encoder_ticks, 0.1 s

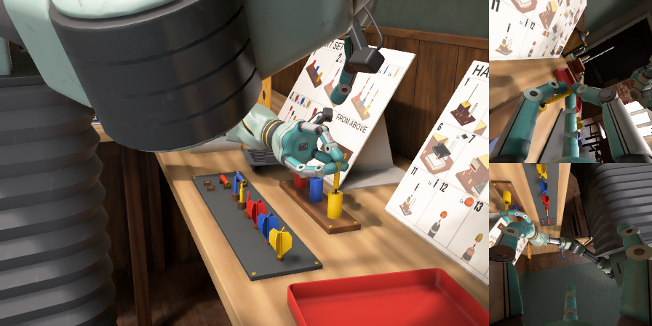R joints 56 72 -34 102 -91 120 29, 380 -318 1087, -13 72 -68, -80 33 50, 142, tips 0 -82 147, 71 41 147, -71 41 147. L joints 46 3 -52 53 -68 55 -109, 572 -178 891, 9 -99 -4, 0 -4 100, 7, tips 0 10 146, 11 -7 147, -10 -6 147. Torso joints 367. Base. Camera 82 -823 1164, 42 85 -32, 89 -45 -1
2682,2868,1662,3207,1009,3417,2376,142,0,-82,147,71,41,147,-71,41,147,2569,2079,1460,2655,1277,2679,806,7,0,10,146,11,-7,147,-10,-6,147,367,0,0,2048

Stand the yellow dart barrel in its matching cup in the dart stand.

2682,2868,1662,3207,1009,3417,2377,142,0,-82,147,71,41,147,-71,41,147,2573,2074,1446,2626,1267,2681,797,0,0,7,145,5,-4,144,-3,-3,143,367,0,0,2048
